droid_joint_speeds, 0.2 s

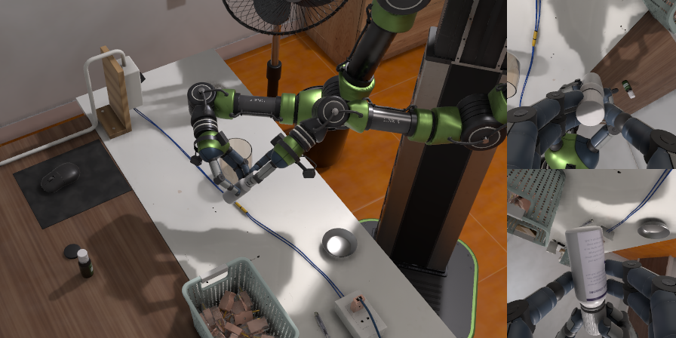R joints 81 6 83 -98 103 -41, 310 -497 224, 47 73 -50, -87 30 -38, 26, tips 0 -24 145, 12 19 145, -12 20 145. L joints -77 28 71 -47 -51 -92, 306 -463 266, 15 -59 -80, 94 -17 30, 16, tips 0 18 144, 12 -17 146, -12 -14 146. Torso joints 728. Camera 1376 -243 1593, -63 -13 -77, -24 97 3

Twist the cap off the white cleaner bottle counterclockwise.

[0.00, 0.00, 0.00, 0.00, 0.00, 0.00, 0.91, 0.000, 0.000, 0.000, 0.000, 0.009, 0.003, 0.000, 0.005, 0.005, 0.00, 0.00, -0.01, -0.01, -0.02, 0.05, 0.99, 0.000, 0.000, 0.000, 0.000, 0.000, 0.000, 0.000, 0.000, 0.000, 0.000]
